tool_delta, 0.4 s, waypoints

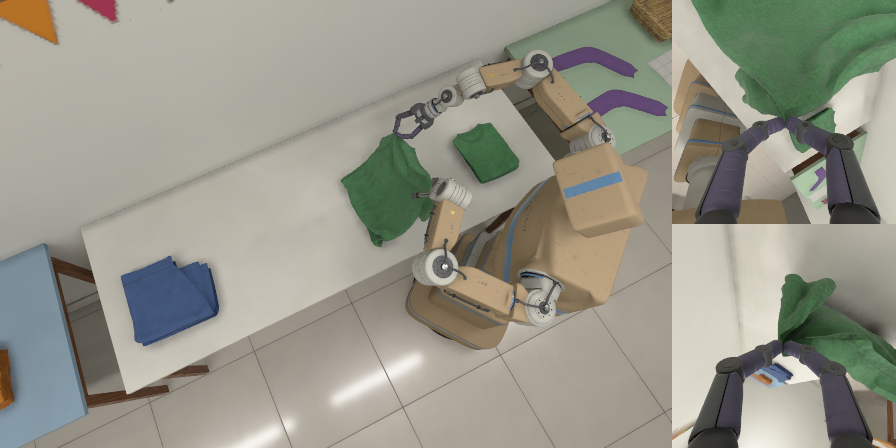R 195 1250 782, -64 77 -7, 61 45 -66, 0, tips 0 -9 145, 0 7 145. L 313 1250 540, 13 91 38, -13 -37 92, 0, tips 0 10 144, 0 -7 144. Base. Camera 1512, -2 94 33, 100 2 0

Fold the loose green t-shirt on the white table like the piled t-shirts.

R497499504500500500500t500508496i500488494 L505498500500499500500t500482490i500527483 B497495500
